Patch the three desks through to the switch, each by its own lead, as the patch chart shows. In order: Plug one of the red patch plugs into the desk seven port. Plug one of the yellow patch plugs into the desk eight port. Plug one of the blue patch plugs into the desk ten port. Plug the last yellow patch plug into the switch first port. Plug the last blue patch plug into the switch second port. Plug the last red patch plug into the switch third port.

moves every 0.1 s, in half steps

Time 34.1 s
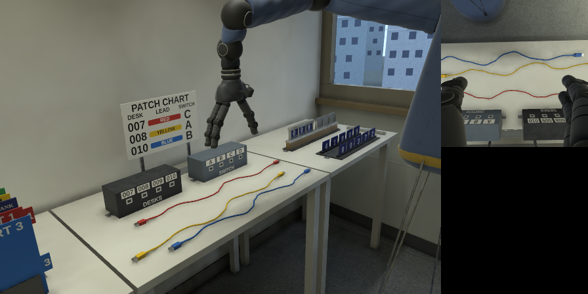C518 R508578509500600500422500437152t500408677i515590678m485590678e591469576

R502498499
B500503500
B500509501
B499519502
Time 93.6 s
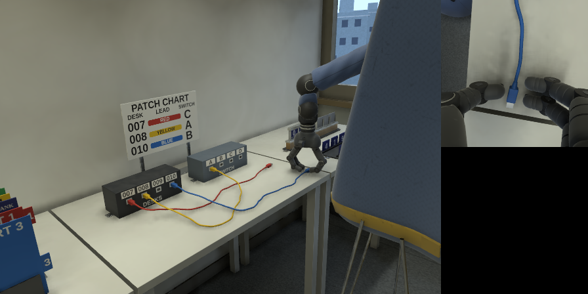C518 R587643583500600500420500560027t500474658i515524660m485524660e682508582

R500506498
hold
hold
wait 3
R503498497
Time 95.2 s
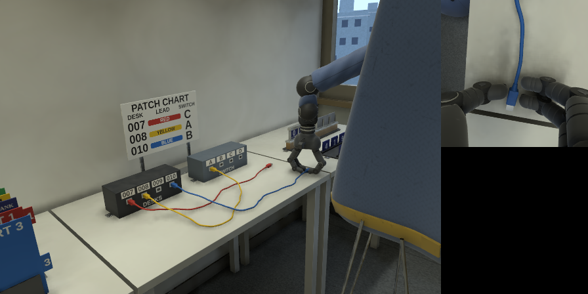C518 R587644583500600500420500560016t500479658i515517660m485517660e682508582

Rt500503500i500495500m500495500
Rt500504500i500495500m500495500
Rt500501500i500495500
Rt500499500i500495500m500501500
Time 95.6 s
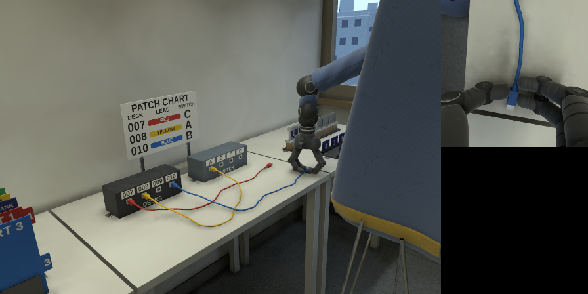C518 R587644583500600500420500560009t500481659i515513660m485514660e682508582

Ri500495500
Rt500501500i500499500m500499500
Rt500510495i500494496m500492496
Rt500518490i500488492m500485492
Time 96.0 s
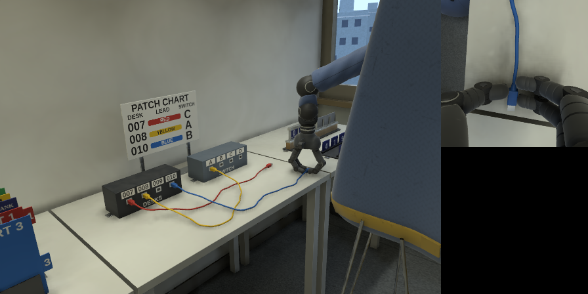C518 R587644583500600500420500560009t500481659i515511660m485514660e682508582

Rt500523485i500482488m500481488
Rt500522486i500483489m500481489
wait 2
Rt500518489i500485491m500483491
Rt500515492i500488493m500486493
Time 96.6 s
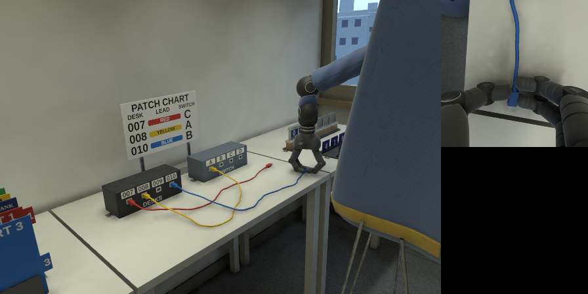C518 R587645583500600500420500560005t500484657i515510659m485513660e682508582

hold
hold
R497486497500498500500
R491474496500494500500
R469462491500480502500
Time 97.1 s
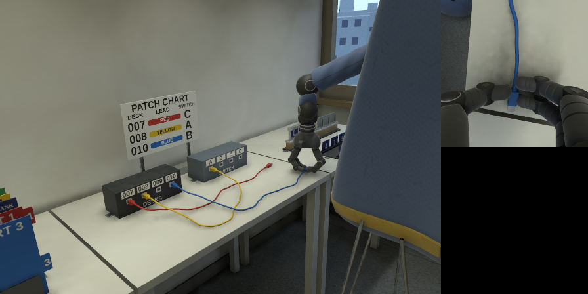C518 R586643583500600500419500559005t500484657i515510660m485514660e682508582

R443458485500466502500
R415458480499450504500e434482518
R398464478499436504500t500517490i500486492m500483492e419478522
R387472476499430506500t500519488i500484490m500482490e406480521
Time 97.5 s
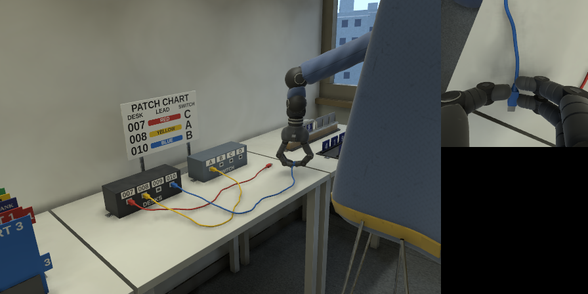C518 R570635579497600499404498527005t500484657i515510659m485514660e670504586

R383478477499430506500t500521487i500482490m500480489
R383484477498430507500i500482489
R382488482498428507500
R381492484499428506500t500521486e390494506
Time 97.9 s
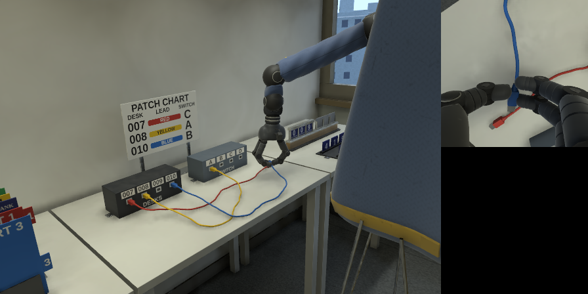C518 R544631575494600495403493475005t500484658i515510660m485513660e647501589

R381494486500430508500e389492501
R380498490500434508500e388490497
R384500498499442506500
R398504505499456504500
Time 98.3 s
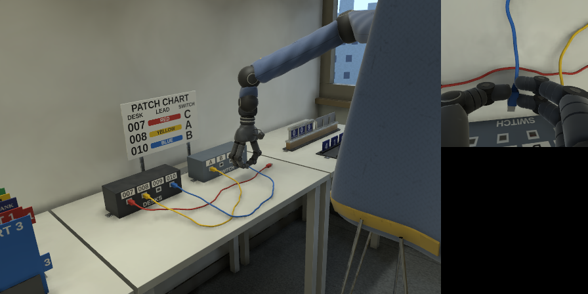C518 R519631574493599491426489433005t500484658i515510660m485513660e622499588

R420510511499472504500
R448506515
R470504512
R487500507t500520487i500483490
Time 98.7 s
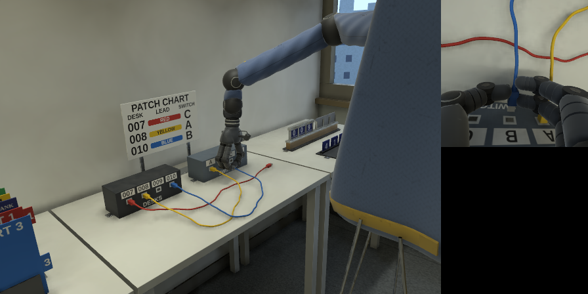C518 R506634577493599489435487425005t500484658i515510660m485513660e611501587

R495498503t500517490i500486492m500483491
Rt500515491i500487493m500485492
hold
hold
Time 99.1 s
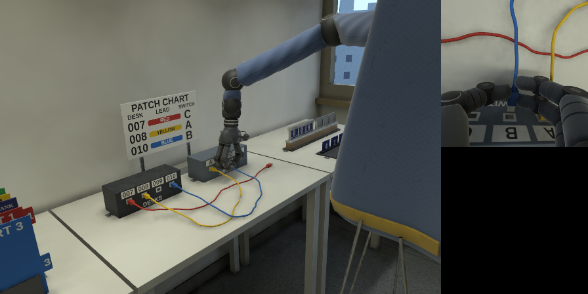C518 R506634578493599490435487425005t500484658i515510660m485513660e610501587

R500496498
R498496500500498500500
R494496501
R494496501499498502500
R495496503
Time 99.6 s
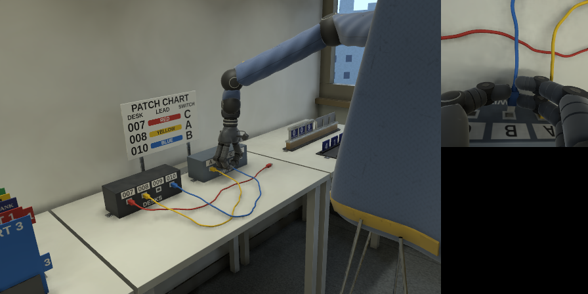C518 R505634578492599489436487424005t500484658i515510660m485513660e610501587

R495498505
R493498506
R491498504
R493496504e484496496
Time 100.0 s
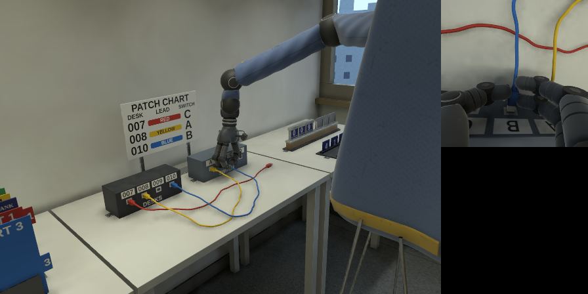C518 R503634580492599489437486424005t500484658i515510660m485513660e609501586

R493496504e484496496
R491496506e489502499
R492498508t500518489i500485491m500483490
R488494511t500520488i500483490m500481490
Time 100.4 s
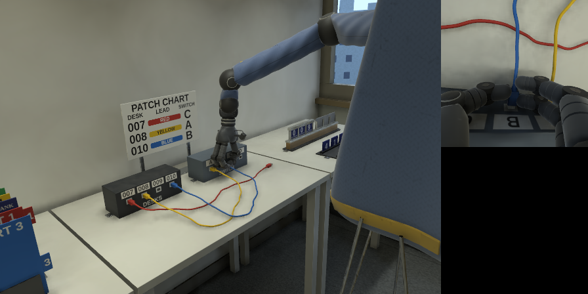C518 R502634581492599489437486424005t500484658i515510660m485513661e607500586

R490498509t500522486i500482489m500479488
R490496509
R491496506
R493496504
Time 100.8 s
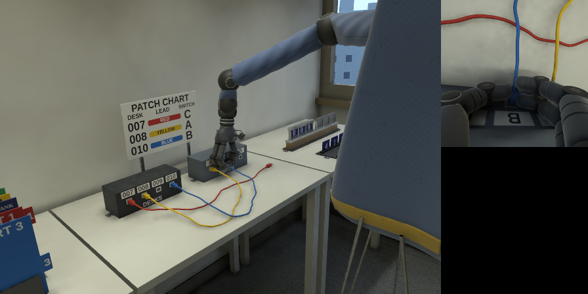C518 R501634582492599489437486424005t500484658i515510660m485513661e606501586

hold
hold
R496496501
R498496499
R501496498
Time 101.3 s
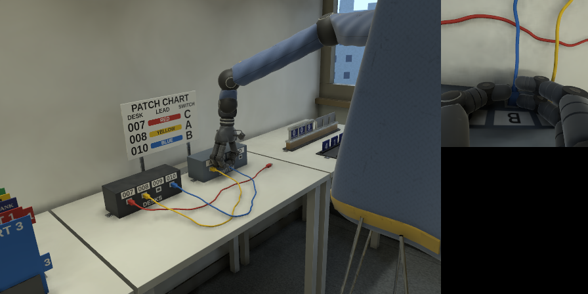C518 R501634582491599489437486424005t500484658i515510660m485513661e606501586

R503496495
hold
Rt500519488i500484490m500482489
Rt500518489i500485491m500483490
Rt500520488i500483490m500481489
Rt500520487
Rt500514491i500490493m500487492
R502498500t500501497i500504498m500500497
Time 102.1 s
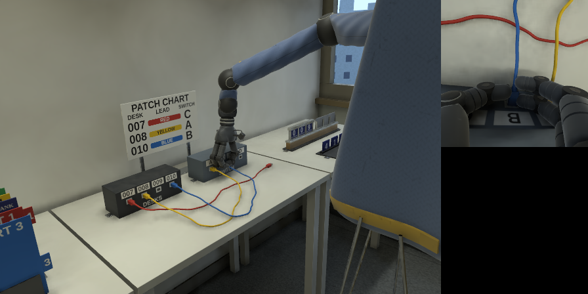C518 R501634582492599489437486424005t500484658i515510660m485513661e607500586

R504498499499500502500t500492501i500513500m500510499
R504496499t500490501i500515500m500511499
Rt500489502i500513501m500511500
R500496498t500495501i500506501m500505501
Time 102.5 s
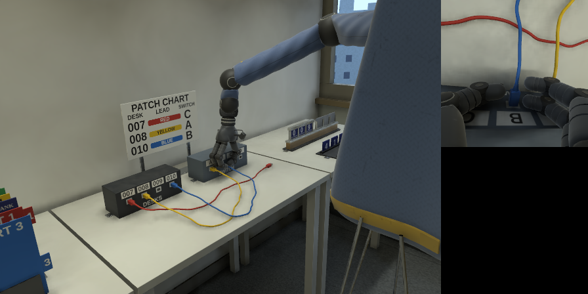C518 R502634582490599488437485424026t500475659i515523660m485524660e608501586

Rt500499500i500501500m500501500
Ri500499500m500499500
hold
R505492495
R512486491500502500500
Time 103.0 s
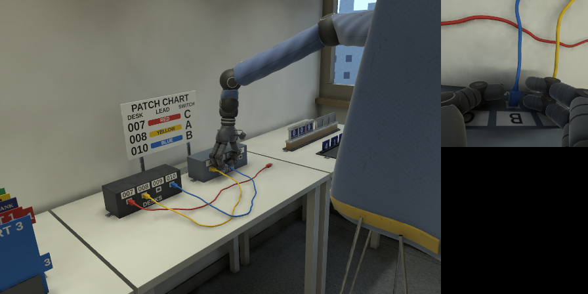C518 R502634582491599488437485424028t500474659i515525660m485525660e609501586

R526476487500508500500
R540470488500518498500
R561468497501534496500
R574472507501548494500e568494508
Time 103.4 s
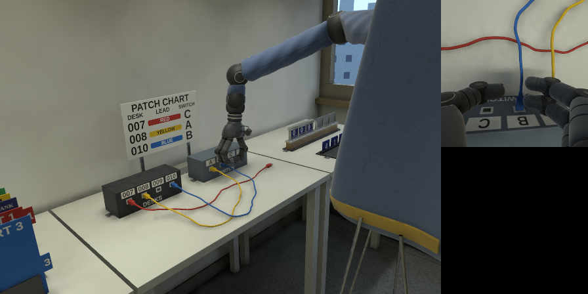C518 R508629581490599489430485431028t500474659i515524660m485525660e619499588

R578480516500558492500e570496507
R578488522500564492500
R577498528500566492500
R578504532502568491500
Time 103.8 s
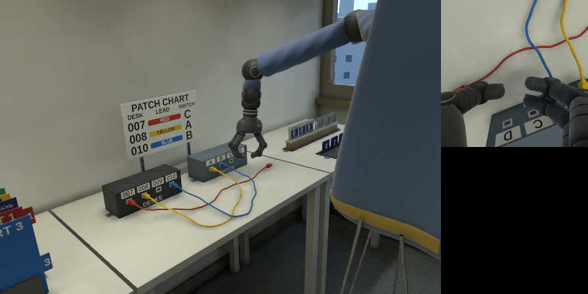C518 R525626585491599494406490467028t500474659i515524660m485525660e635499589

R573508536502568491500e551514500
R570514541502566491500e545512499
R562524542502566491500e535520500
R556532542502564491500e525526500
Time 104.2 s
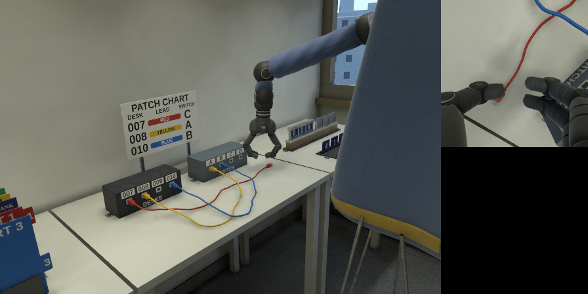C518 R542630595496600498403496522028t500474659i515524660m485525660e645502589

R538536538500554492500
R520538532501542494500
R505532519501524498500
R498518509502510500500
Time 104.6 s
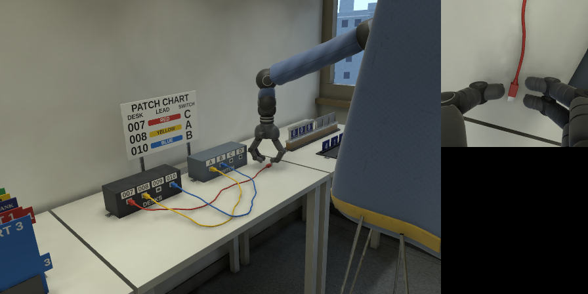C518 R548637601500600499414500550028t500474659i515524660m485525660e646507589

R498506500
R500500498502500500500
hold
hold
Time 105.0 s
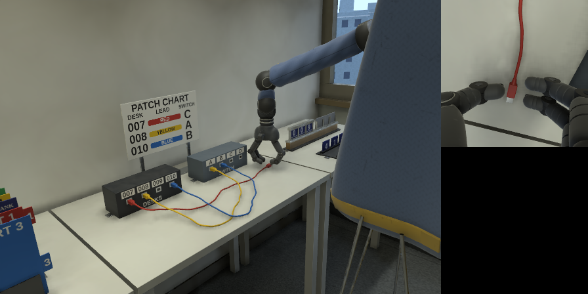C518 R547639602500600500415500552028t500474659i515524660m485525660e645508589

R499498496
R501502496
R501508498
R501512498
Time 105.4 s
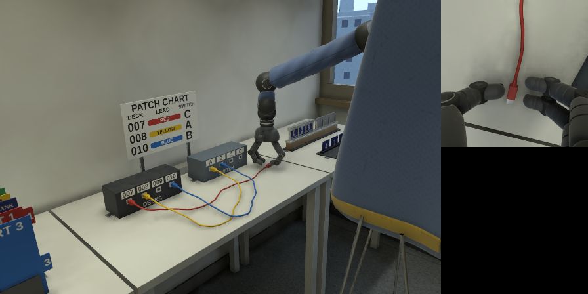C518 R548641602500600500415500552028t500474659i515524660m485525660e645509589

R500514498
R500514498
R501510498
R501504496
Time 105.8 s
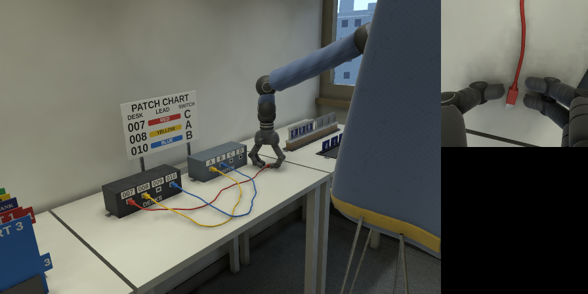C518 R548644602500600500415500552028t500474659i515524660m485525660e644510589

R499500496
hold
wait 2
Rt500505500i500495500m500495500
R501496498
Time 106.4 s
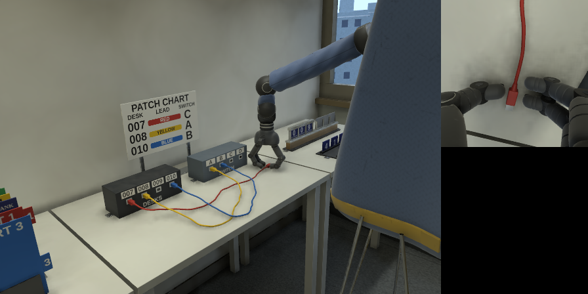C518 R548644602500600500415500552024t500476659i515522660m485523660e644511589

R502496500i500495500m500495500
Rt500503500i500495500m500495500
Rt500503500i500495500m500495500
Rt500503500i500495500m500495500
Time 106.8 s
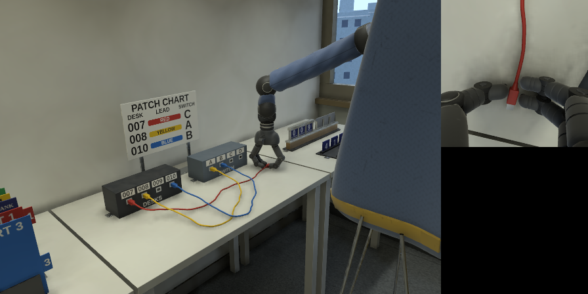C518 R548644602500600500415500552015t500480659i515517660m485518660e644511589

Rt500503500i500495500m500495500
Rt500504500i500495500m500495500
Rt500499500i500495500m500501500
Rt500500499i500499500m500499500
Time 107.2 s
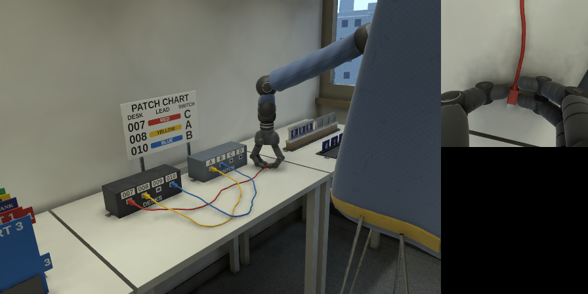C518 R548644602500600500415500552010t500482659i515513661m485514661e644511589

Rt500509495i500493496m500492496
Rt500518490i500487492m500485492
Rt500523486i500482489m500481489
Rm500481489
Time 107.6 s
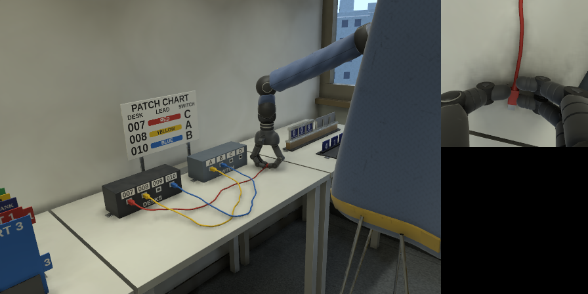C518 R548644602500600500415500552006t500483658i515511659m485514660e644511589

hold
Rt500522485i500483490m500480489
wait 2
R499490496
R499482494502494500500e496490501
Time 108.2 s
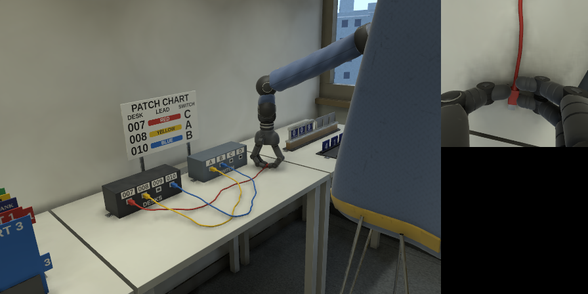C518 R548644602500600500415500552006t500484659i515511659m485514660e645511589

R494470491502478500500e490482502
R488458484500460500500e488476503
R474452471500442500500e480472503
R463454460500430500500e472472503
